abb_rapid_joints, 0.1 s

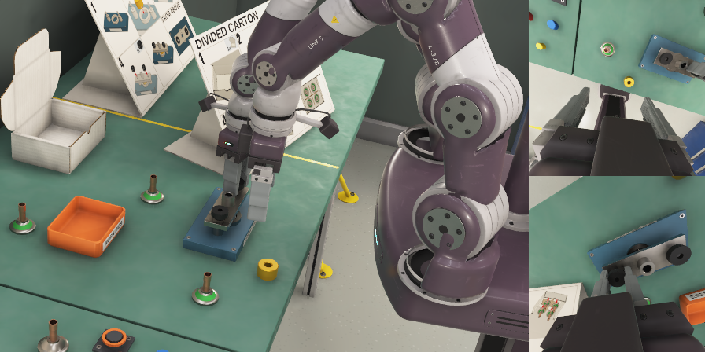R joints -3 26 23 110 -1 21 -155, 404 -174 68, 0 -1 -100, 36 93 -1, 28. L joints -28 6 18 116 0 40 28, 342 42 191, 0 1 -100, 0 -100 -1, 94. Torso joints 710. Base. Camera 276 1213 948, 5 -85 -52, -98 -13 12
T_ROB_R: MoveAbsJ [-2.9,26.2,22.8,110.0,-1.3,20.8,-155.0], vmax, fine, tool0;
T_ROB_R: g_MoveTo 28.3;
T_ROB_L: MoveAbsJ [-27.8,6.5,18.1,115.5,-0.5,40.0,28.1], vmax, fine, tool0;
T_ROB_L: g_MoveTo 94.0;
Set_torso [709.5];
Set_base [0.0,0.0,0.0];

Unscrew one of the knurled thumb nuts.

T_ROB_R: MoveAbsJ [-3.0,26.1,22.9,110.1,-0.9,21.2,-166.9], vmax, fine, tool0;
T_ROB_R: g_MoveTo 0.0;
T_ROB_L: MoveAbsJ [-27.7,6.4,18.2,115.6,-0.5,39.9,28.0], vmax, fine, tool0;
Set_base [0.0,-0.1,0.0];
